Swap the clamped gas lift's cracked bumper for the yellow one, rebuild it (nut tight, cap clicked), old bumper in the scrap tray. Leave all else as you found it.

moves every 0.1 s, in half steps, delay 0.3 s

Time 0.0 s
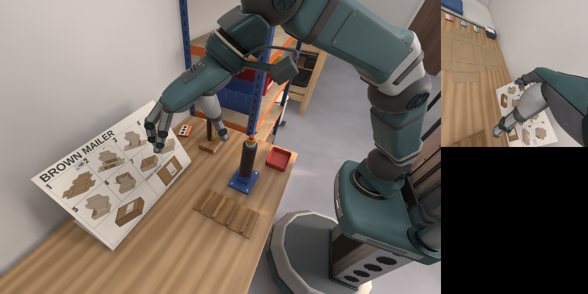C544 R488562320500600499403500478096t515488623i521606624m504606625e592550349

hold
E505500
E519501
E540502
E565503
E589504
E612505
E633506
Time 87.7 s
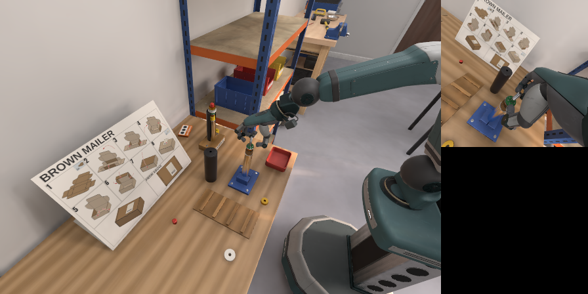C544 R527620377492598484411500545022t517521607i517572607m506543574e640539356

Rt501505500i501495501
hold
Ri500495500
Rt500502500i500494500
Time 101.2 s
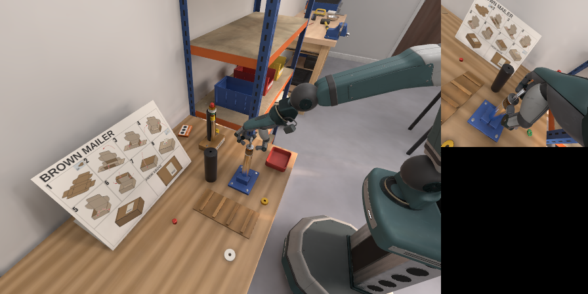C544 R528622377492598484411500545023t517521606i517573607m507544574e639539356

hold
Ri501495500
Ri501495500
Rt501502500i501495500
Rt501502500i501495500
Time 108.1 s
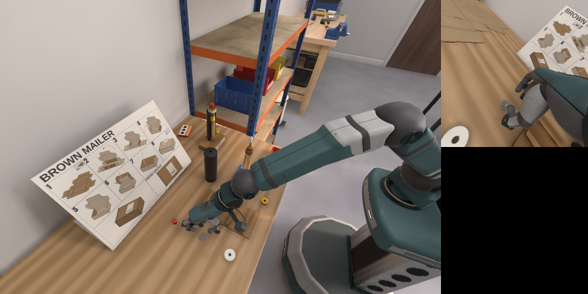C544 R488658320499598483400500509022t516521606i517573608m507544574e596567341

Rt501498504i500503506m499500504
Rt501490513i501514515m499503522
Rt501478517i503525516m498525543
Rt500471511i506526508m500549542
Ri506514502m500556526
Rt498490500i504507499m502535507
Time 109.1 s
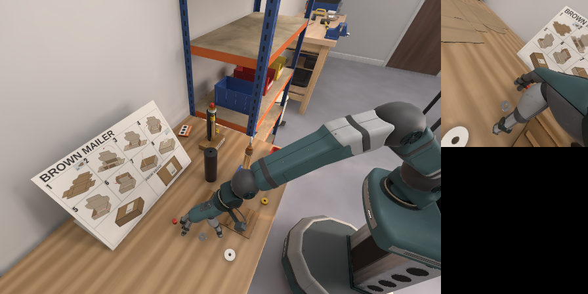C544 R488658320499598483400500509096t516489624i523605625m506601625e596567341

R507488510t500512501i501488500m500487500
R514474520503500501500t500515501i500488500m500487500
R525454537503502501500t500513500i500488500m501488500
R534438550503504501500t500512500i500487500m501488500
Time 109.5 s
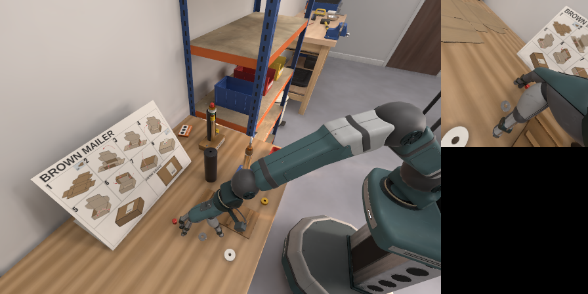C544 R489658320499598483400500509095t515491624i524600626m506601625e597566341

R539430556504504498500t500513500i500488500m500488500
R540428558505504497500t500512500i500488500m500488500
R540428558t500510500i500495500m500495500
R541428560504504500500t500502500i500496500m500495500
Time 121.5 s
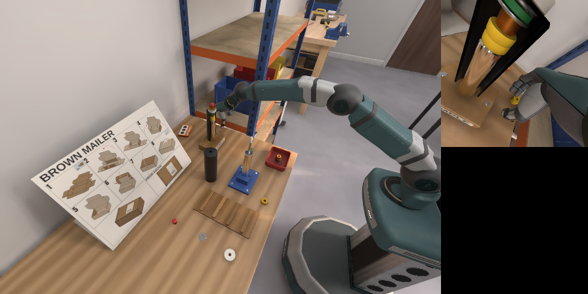C544 R499653452499600501416499554038t515520624i524573625m506574626e598582392

R486514547511498508500
R488512535509498504500
R494504519
hold
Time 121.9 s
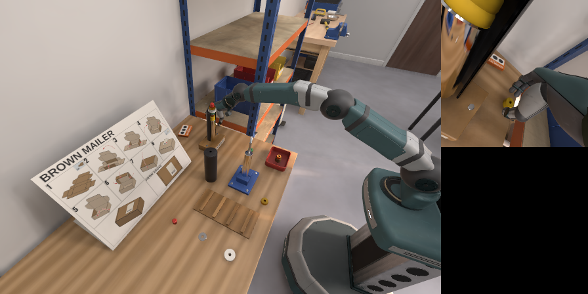C544 R496657462495600508415492553037t515521624i524573625m506573625e596591396

R501500502501500502500
hold
hold
R500510500
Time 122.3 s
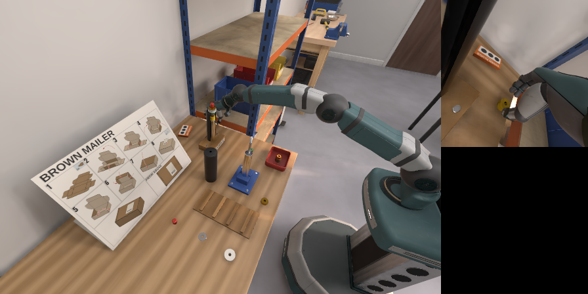C544 R495657464494599510415489552038t515521624i524573625m506573625e596593397

R500518500
R500524500
R500522500
R500520500
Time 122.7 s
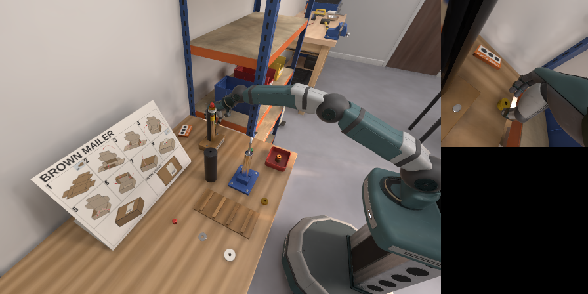C544 R495660464494599510415489552038t515521624i524573625m506573625e596594397

R500516500
hold
hold
Rt500505500i500496500m500495500
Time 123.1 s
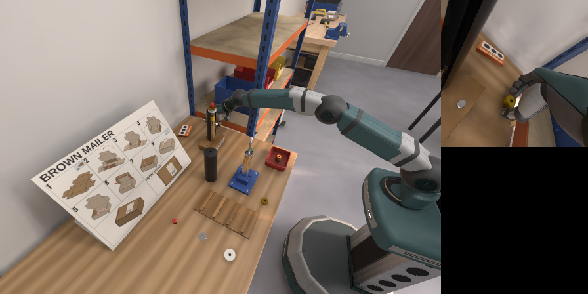C544 R495663464494599510415489552038t515521624i524573625m506573625e595595397

hold
Ri500496500m500495500
Rt500504500i500496500m500495500
Ri500496500m500495500
Rt500504500i500496500m500495500
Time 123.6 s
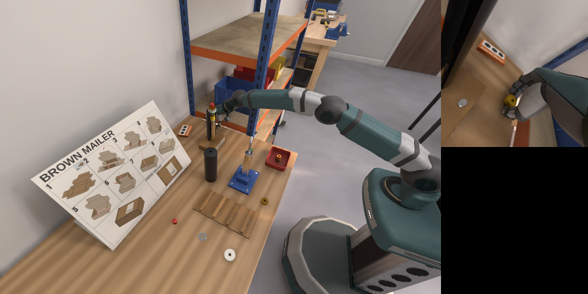C544 R495664464494599510415489552030t515524624i524570625m506569625e595595397

R500500500t500504500i500496500m500495500
Rt500499500i500495500m500499500
Ri500495500
Ri500495500
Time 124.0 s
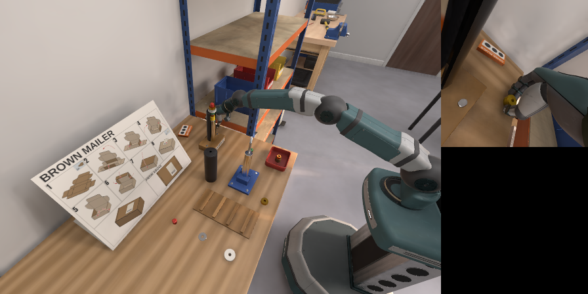C544 R495664464494599510415489552022t515528624i524565625m506564626e595595397

Rt500504499i500500499m500498499
Rt501509498i499499499m500496498
Rt501510498
Rt500507499i499497500
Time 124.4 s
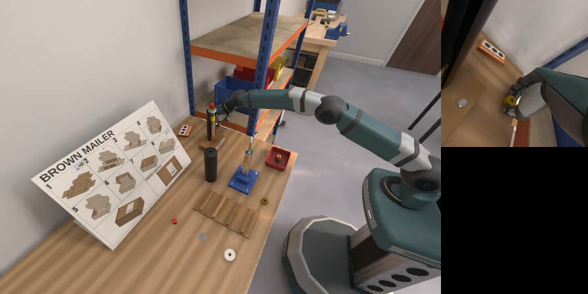C544 R495663464494599510415489552021t515526624i524561626m506563626e595595397

Rt500507499i500496499m500496499
Rt500508498m500495498
Rt500509498
R500498500i499496499
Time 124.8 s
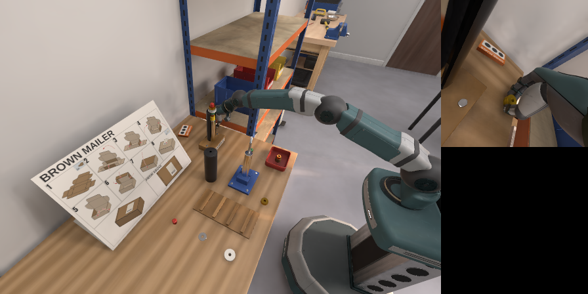C544 R495664464494599510415489552019t516528624i524562626m506563625e595595397

R500490500
R500478500
R503460496
R509444491
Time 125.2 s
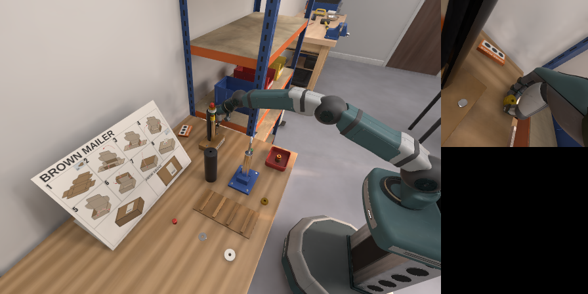C544 R495663464494599510415489552018t515528624i524561625m506562625e595595397

R523436475t501510498
R540436455t501510497
R553434440499498498500m500495498
R558430433499496498500t501512497i499495498m500494498
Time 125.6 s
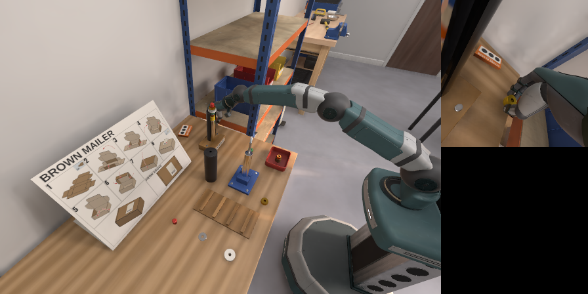C544 R496654463493599510415489552018t515528624i524561625m506562625e598586395

R558430433i499494498
R558428433500496500500
R560428432499496498500
R560428432499496498500
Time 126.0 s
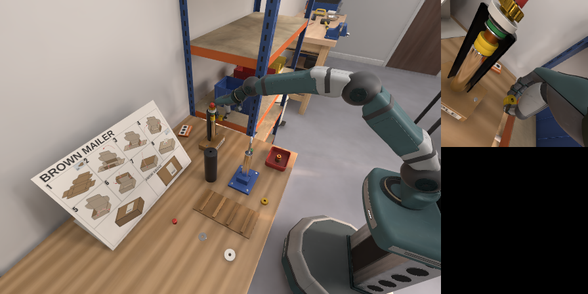C544 R507640450493599510414489550018t516529624i524561625m506562625e609563385

R558430433499496498500
R558430433499496498500
R558428433499496498500
R557428431499494498500
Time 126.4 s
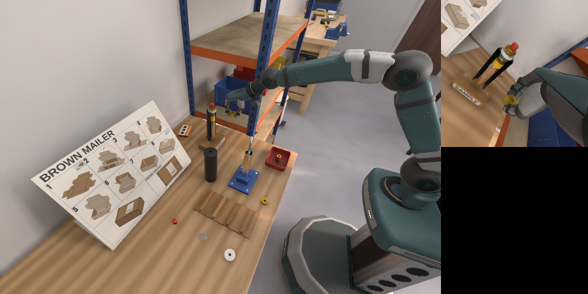C544 R520625436492599510413488548018t516529624i524561625m507562625e624548374

R553430427499494498500
R545436420499492498500
R528446408499486498500
R507458398499482498500
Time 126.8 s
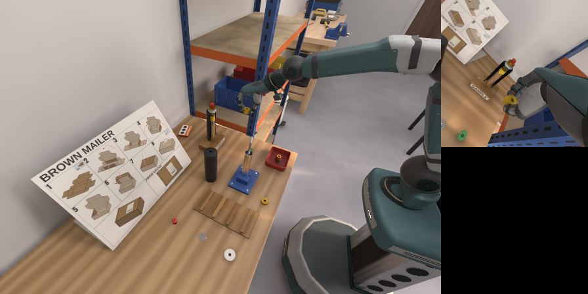C544 R532610422492599510411488544018t516529624i524561625m507562625e640539363

R487474393499478498500
R470486390499476498500
R461496390499476498500
R457500396497478499500
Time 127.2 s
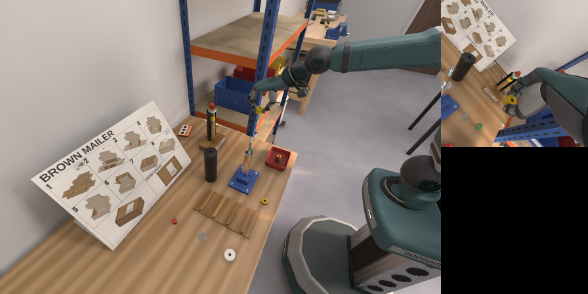C544 R536600400491599509406488533018t516529624i524561625m507562625e650537355

R466500419497484499500
R477500445498488501500
R489498470
R496500487
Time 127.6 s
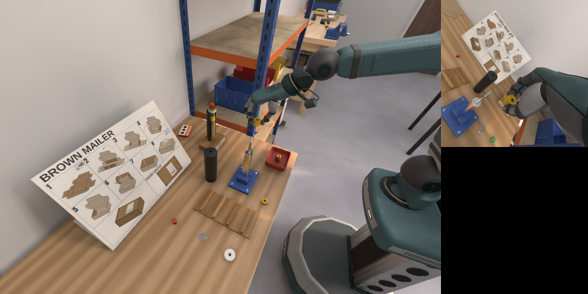C544 R530599382491599507402490519018t516529624i524561625m507562625e648537354

hold
hold
hold
hold
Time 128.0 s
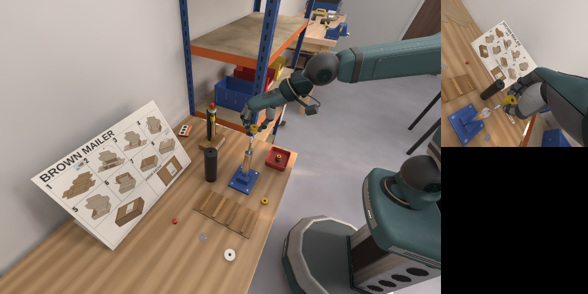C544 R528599377490599507402489516018t516529624i524561625m507562625e647537354

R498512501498500496500
R497526499499500494500
R497530499499500494500
R500528500
R500528500499500498500
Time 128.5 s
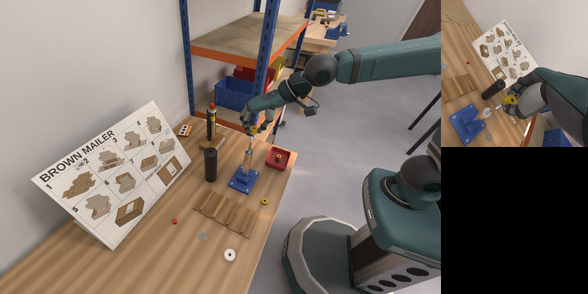C544 R528602377492600506402491516018t516529624i524561625m507562625e646537354

R500534500
R500548500
R500558500
R500558500
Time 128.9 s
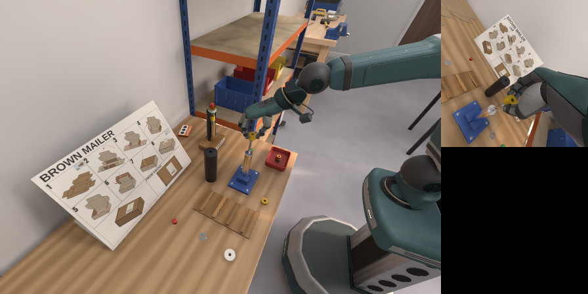C544 R527608377494600506401493516018t515529624i524561625m507562625e644538354

R500552500
R502538499
R500526500t501509498i499496499m500495498
R500512500t500503499i500499499m500498499
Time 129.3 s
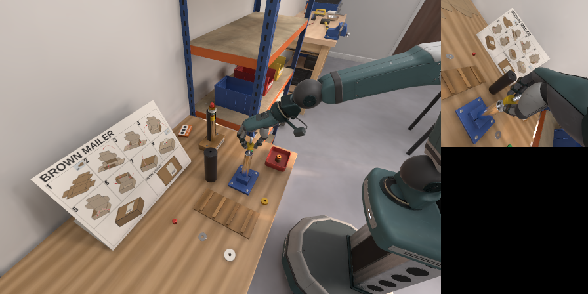C544 R527620377494600506401493516018t515529624i524561625m507562625e640538355

Rt500499500i500501500m500501500
Rt500497500i500503500m500503500
Rt500495500i500505500m500505500
Rt500493500i500510500m500509500
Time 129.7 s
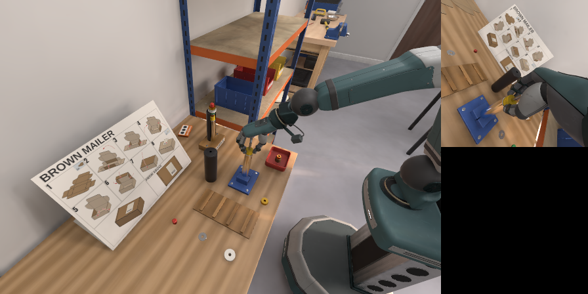C544 R527623377494600506401493516020t515528624i524562625m507563625e639539355

Rt500496500i500507500m500507500
hold
hold
hold
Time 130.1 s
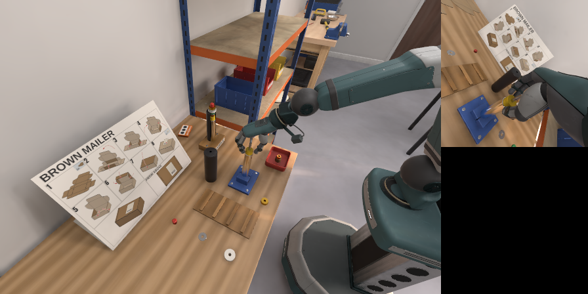C544 R527623377494600506401493516035t515522624i524571625m507571625e639539355

Rm500499500
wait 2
R500482500
R500462500
R500430500
R503408501t500501500
R507404505500502500500t500505499i499499500m500498499
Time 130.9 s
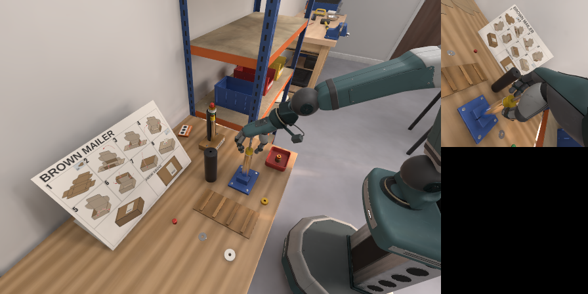C544 R527621377494600506401493516035t515521624i524571625m507572625e641538355

R516418510499504498500t500501500i500501500m499500500
R530452521496508497500t500504500i500498500m500498500
R546486530496512497500t501508498i500496499m500496499
R557526539496514497500t501512497i499494499m500494498
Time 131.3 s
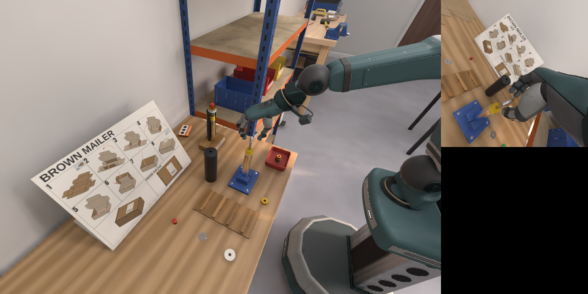C544 R529603377494600506402493517032t515524624i524571625m507571625e646537354

R564560544496516497500t500496501i500501501m500501501
R563580545498516496500t499492502
R561588541498514496500
R560590539498516496500i500501500
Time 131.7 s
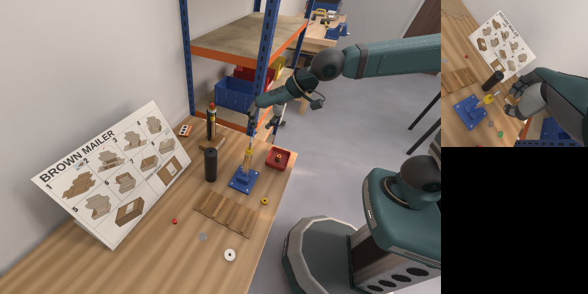C544 R539603383496600504403495526019t516532622i523567624m506566624e654536353

R559590542499516498500
R559590542499516498500
R559590542499516498500
R558588540497518499500
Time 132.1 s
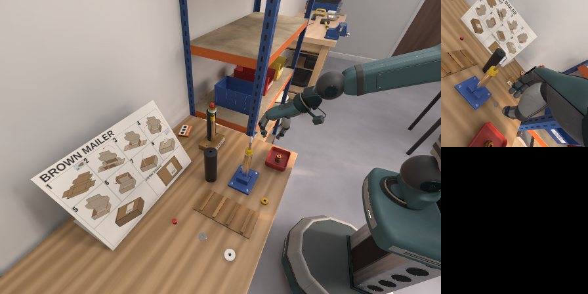C544 R551621392498600502407498537032t515524624i524570626m506570626e656536353

R557582539497518499500
R545564531499512498500
R529542522499508498500
R515520513
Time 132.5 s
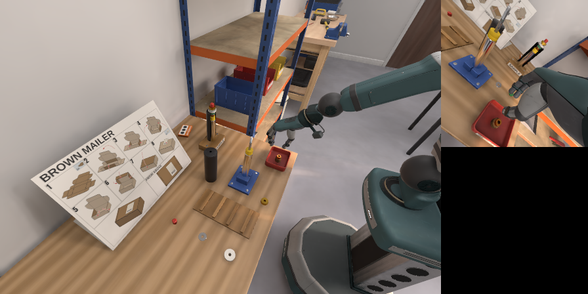C544 R563640399499600500412499548032t515523624i524570626m506570626e653536355

hold
hold
hold
hold
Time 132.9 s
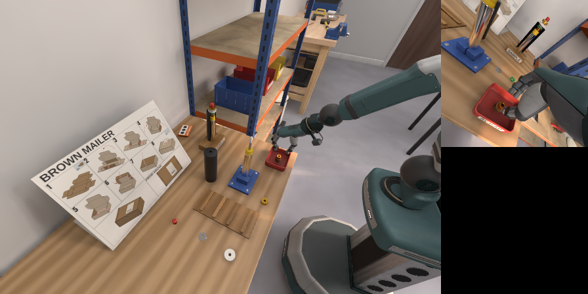C544 R568648403500600500415500553032t515523624i524570626m506570626e651536357

R500500500
R500508500
R499522503
R497536504
R497544504
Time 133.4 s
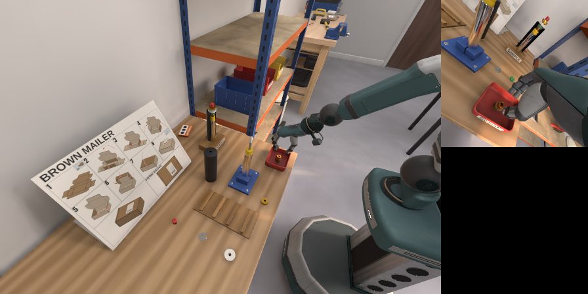C544 R569648403500600500415500552032t515523624i524570626m506570626e651537357

R498542501
R500530500
R500516500
hold
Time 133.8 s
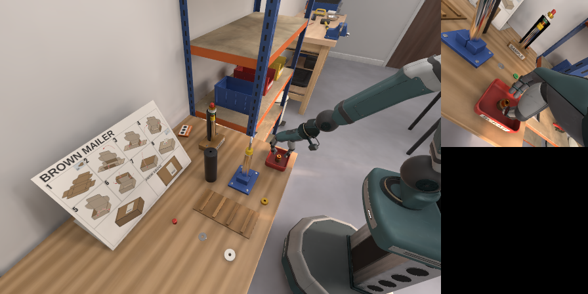C544 R568657404500600500415500552032t515523624i524570626m506570626e644538361

R500502500
Rt500506500i500495500m500494500
hold
Rt500505500i500494500m500494500
